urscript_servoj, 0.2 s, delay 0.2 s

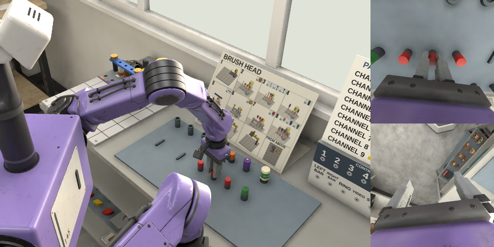R joints 150 52 57 121 -17 -109 93, 380 -189 333, 0 0 -100, 0 100 0, 94. L joints 123 -10 -32 104 66 -46 -7, 464 394 44, 0 0 -100, -64 77 0, 19. Torso joints 747. Base. Camera 398 -591 1001, -3 79 -61, 100 3 0
servoj([2.6249, 0.9091, 0.9959, 2.1067, -0.2982, -1.8978, 1.6167]) # right
rq_move(0) # right
servoj([2.1526, -0.1686, -0.5507, 1.8079, 1.1518, -0.7947, -0.1138]) # left
rq_move(203) # left
set_torso([0.747])
set_base([0.000, 0.000, 0.0000])

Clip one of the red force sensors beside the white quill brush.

servoj([2.6266, 0.9115, 0.9956, 2.1089, -0.2980, -1.8985, 1.6175]) # right
servoj([2.2273, -0.1890, -0.5777, 1.8502, 1.1292, -0.8475, -0.0611]) # left
rq_move(252) # left
set_base([0.000, 0.000, 0.0003])
